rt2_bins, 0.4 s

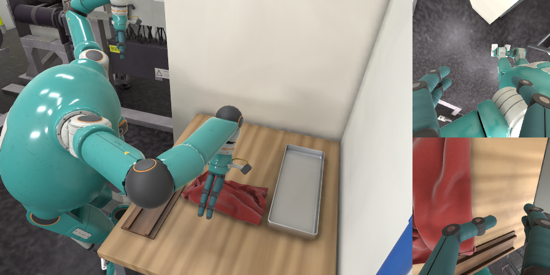R 386 -402 928, -24 -33 -91, -53 -74 41, 48, tips 0 15 128, 12 80 144, -12 79 144. L 197 327 1101, -10 -1 -99, -1 -100 1, 106, tips 0 62 145, 12 -61 146, -12 -61 146. Base. Camera 208 -950 1583, 21 77 -60, 97 -26 1

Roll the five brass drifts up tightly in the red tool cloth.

0 125 123 118 128 128 128 158 128 128 128 128 128 128 128 128 128 128 128 128 128 128 128 39 128 128 128 128 128 128 128 128 128 128 128 128
